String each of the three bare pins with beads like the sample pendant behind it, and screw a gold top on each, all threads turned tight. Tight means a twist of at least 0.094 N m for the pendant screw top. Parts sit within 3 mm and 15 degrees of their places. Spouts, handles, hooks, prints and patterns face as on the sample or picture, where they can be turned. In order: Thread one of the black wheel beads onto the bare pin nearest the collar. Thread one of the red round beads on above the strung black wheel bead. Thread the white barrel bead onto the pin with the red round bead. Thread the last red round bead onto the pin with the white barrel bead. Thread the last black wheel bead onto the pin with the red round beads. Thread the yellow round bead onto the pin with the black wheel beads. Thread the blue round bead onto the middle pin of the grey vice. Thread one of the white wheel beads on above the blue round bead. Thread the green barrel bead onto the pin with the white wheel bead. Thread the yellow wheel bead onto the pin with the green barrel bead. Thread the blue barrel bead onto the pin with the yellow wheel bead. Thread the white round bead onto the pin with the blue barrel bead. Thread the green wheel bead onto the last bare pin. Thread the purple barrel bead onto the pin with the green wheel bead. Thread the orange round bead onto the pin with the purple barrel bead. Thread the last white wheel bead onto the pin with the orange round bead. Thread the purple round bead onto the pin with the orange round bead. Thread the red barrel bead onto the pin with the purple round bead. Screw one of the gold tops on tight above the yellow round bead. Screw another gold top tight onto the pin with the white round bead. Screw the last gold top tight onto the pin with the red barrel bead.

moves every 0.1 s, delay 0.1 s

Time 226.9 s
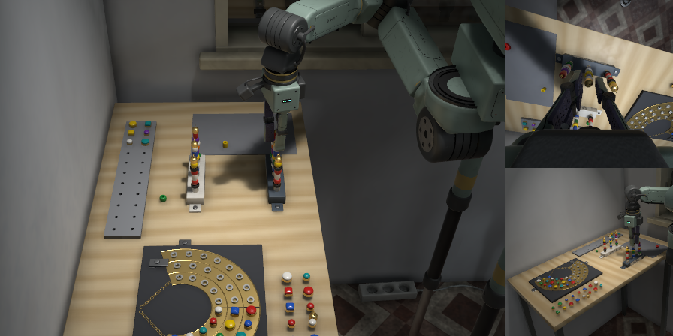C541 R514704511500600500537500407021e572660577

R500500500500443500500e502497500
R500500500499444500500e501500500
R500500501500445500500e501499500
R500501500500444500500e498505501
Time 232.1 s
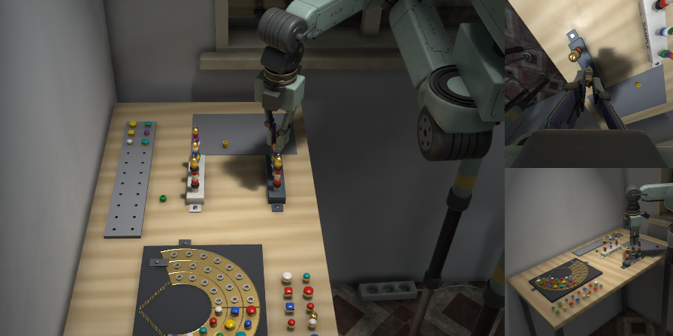C541 R514704511500600500410500543011e578648574

R500497500
R500490499500498500500
R500483497500495500500
R501480491500490500500
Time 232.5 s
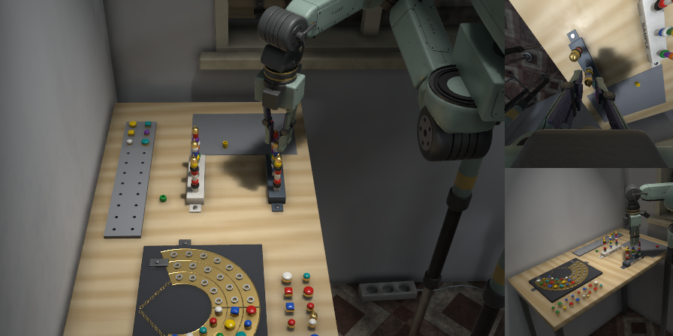C541 R514702511500600500409500542025e578648574

R502481484500486499500
R503488475500483499500e479499494
R504495467500481500500
R506502464500480500500
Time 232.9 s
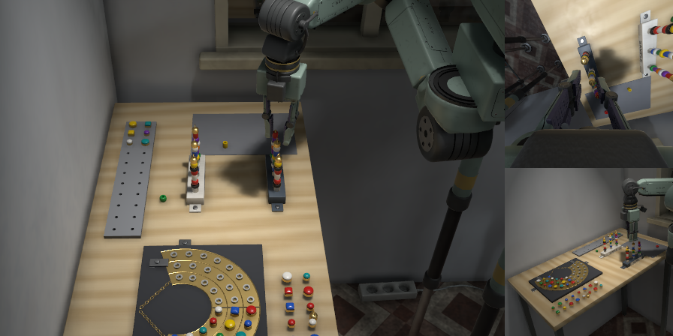C541 R514695504501600500403500525027e573646572

R507504465500480500500
R507506465499481500500
R507508465499481500500
R507509465499480500500e469504486
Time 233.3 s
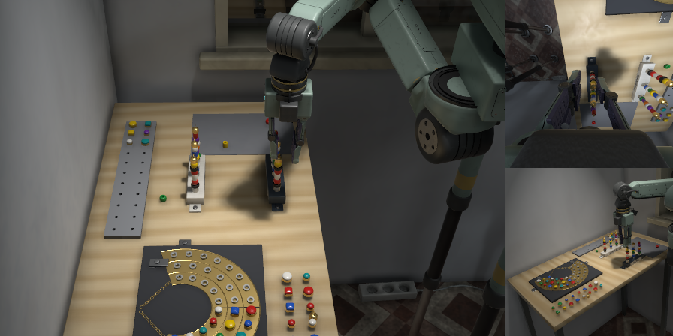C541 R517696490500600500400500497027e562645567

R507509466500480500540e468505484
R507510466499481500540
R507510466499481500540
R507511466499481500540
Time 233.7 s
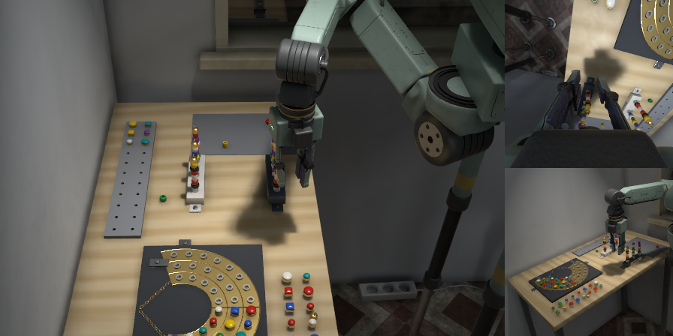C541 R520700476500600500405500470031e549646561

R507511466500481500540e464512476
R507512467500481500536e460522475
R507513467499480500500e464520473
R507514467499481500500e471511472
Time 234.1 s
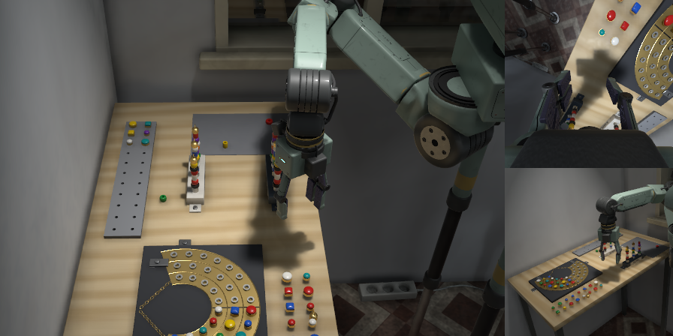C541 R523705461500600500417501445065e535651551

R507515467500481500500e474506470
R507516467500480500500
R506517469499480500500
R506518469499481500500
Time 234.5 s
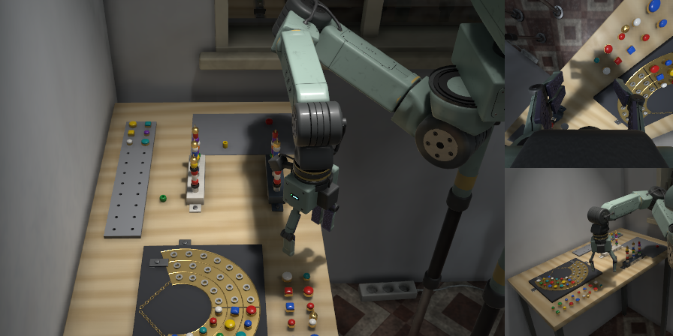C541 R526711448501600501435501424083e523654538

R505519471499482500500
R504518476500484501500
R503515483499488500500
R502510490499493500500
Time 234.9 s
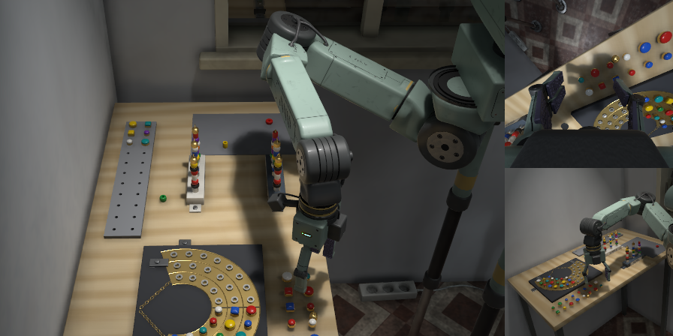C541 R528719436501600501457501410083e516658526

R501506496
hold
hold
hold
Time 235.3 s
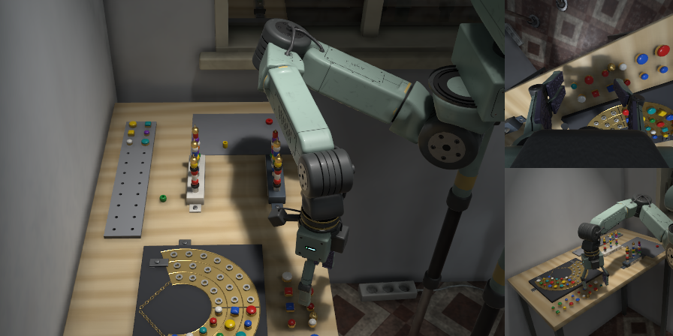C541 R529722434501600500463500407083e514659523

hold
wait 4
R500501500500498500500
R500503500500497500500
R500506500
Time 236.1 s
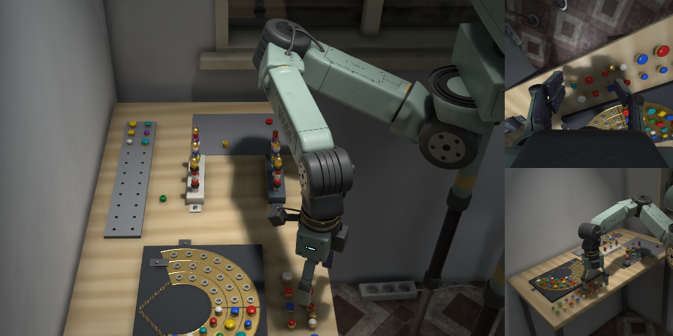C541 R529722434500600500465500407083e514659523

R500508500
R500510500
R500513500
R500515500e497510498
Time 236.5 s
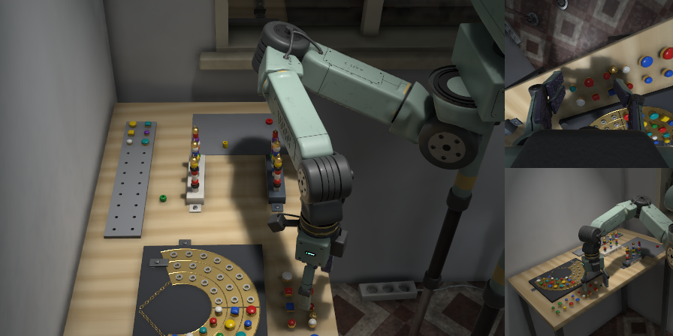C541 R529725434501600500465500406083e514661523

R500515500
R500510500
R500506500
hold
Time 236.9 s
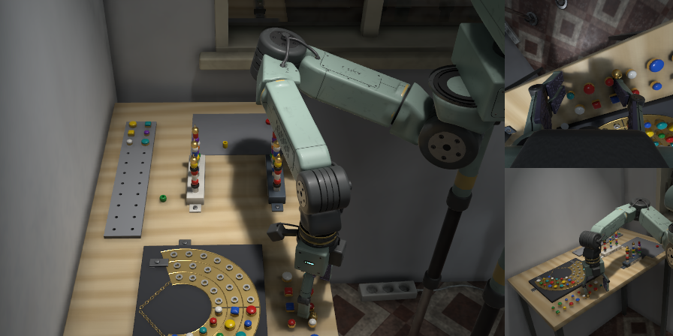C541 R529730434501600500465500406083e513664523

hold
hold
R501500499
R503500499
R507500498
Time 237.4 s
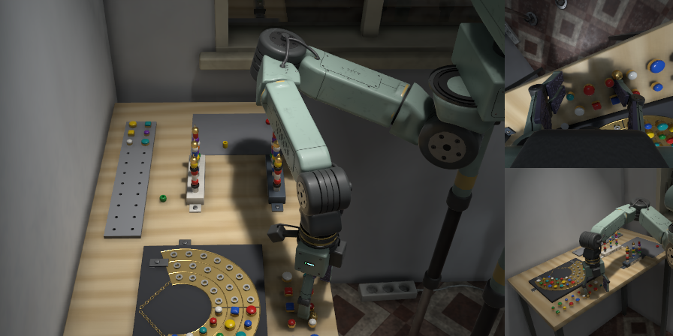C541 R529731433501600500465500406083e513664523

R509500497
R511500496
R511500496
R509500496
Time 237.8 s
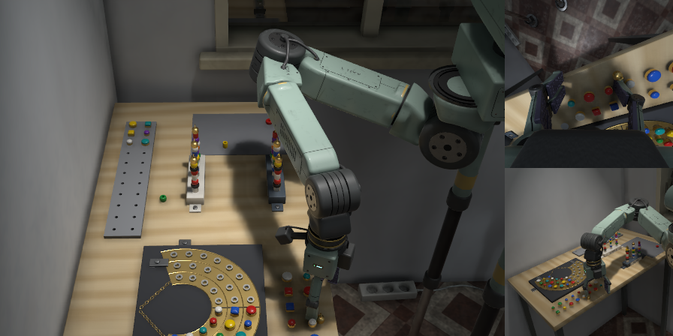C541 R533731432500600500465500406083e512664521

R507500497
R504499498
R501499500
R499499501
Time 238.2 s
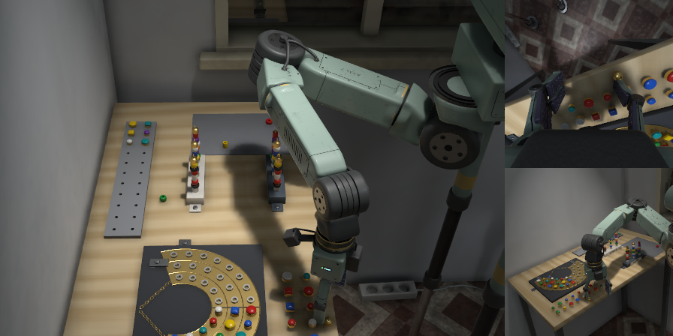C541 R535731431500600500465500406083e512663518

hold
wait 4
R500501500
hold
hold
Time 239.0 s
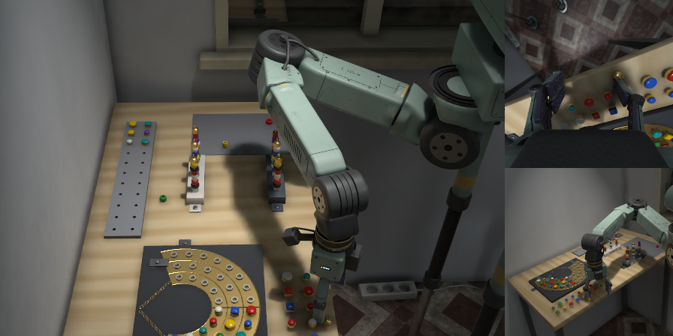C541 R535731431500600500465500406083e512663519

hold
R500493499
R500486498
R500479493500499500500
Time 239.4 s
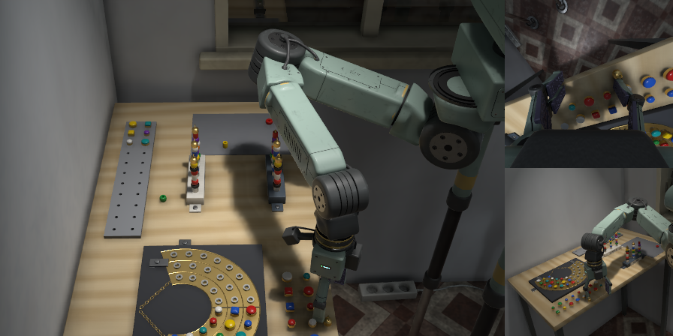C541 R535729431501600500465500406083e512663519

R500478488500499500460
R500483481500499500460
R500491478501499500460
R501498479500499500460
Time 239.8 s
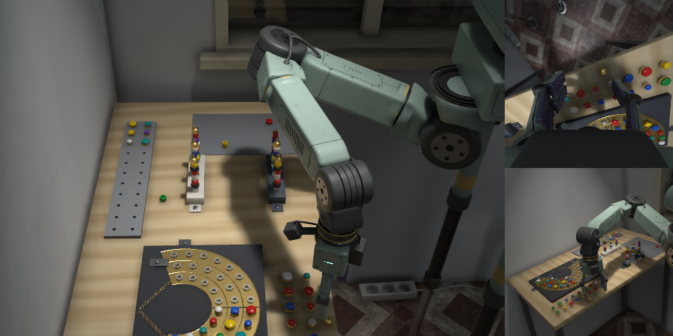C541 R535721425500600500467500406074e512659514

R501503484500499500460
R500504491500500500466
R500502495
hold
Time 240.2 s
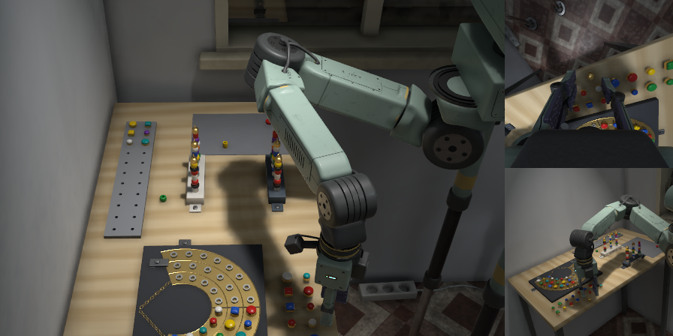C541 R535722420501600501467501406039e510658506

hold
hold
R500507500e498507501
R499514499499499500500
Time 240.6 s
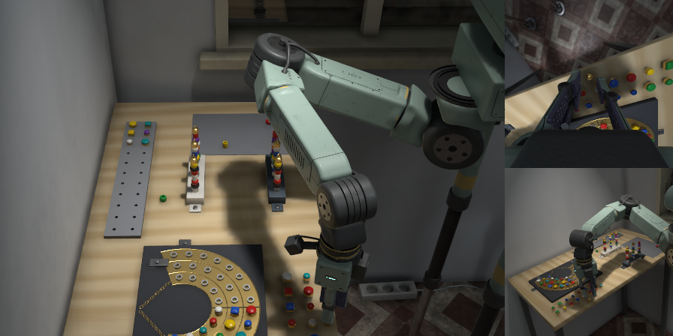C541 R535722419500600500467500406027e510658506

R499517499
R500515500
R501509500
R500505500
